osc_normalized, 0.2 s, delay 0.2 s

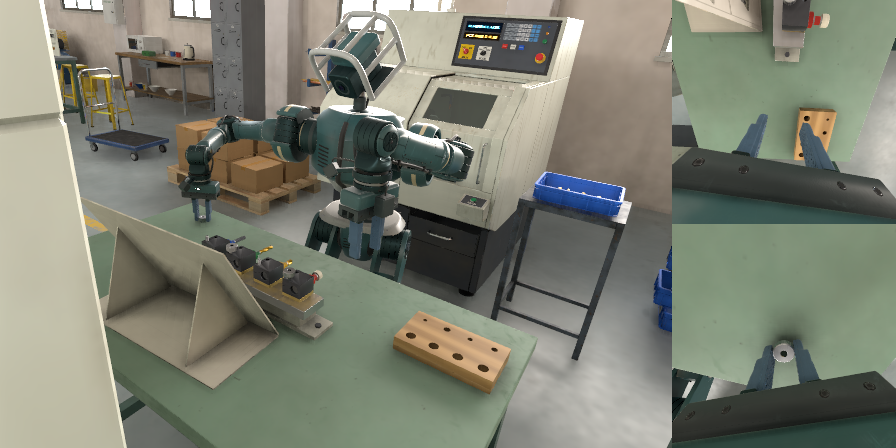R 250 -432 17, 0 1 -100, 34 -94 -1, 27. L 603 253 245, 0 0 -100, -93 36 0, 46. Base. Camera 1327 496 631, -84 -36 -41, -41 91 6

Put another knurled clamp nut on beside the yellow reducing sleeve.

[0.062, 0.084, 0.124, 0.000, 0.001, 0.116, 0.75, 0.000, 0.000, 0.000, 0.000, 0.000, 0.000, 0.17, 0.000, 0.000, 0.000]
